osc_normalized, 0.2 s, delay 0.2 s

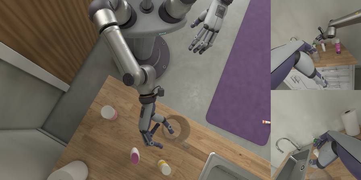R 740 -53 262, 69 62 -38, 67 -75 -1, 51, tips 16 18 137, 26 85 138, 6 86 138, -11 31 88. L 361 116 291, 21 -43 -88, -91 23 -33, 106, tips 17 12 136, 28 -115 137, 5 -116 138, -18 -116 134. Camera 688 -160 1054, -18 2 -98, 12 99 0

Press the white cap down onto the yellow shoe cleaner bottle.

done
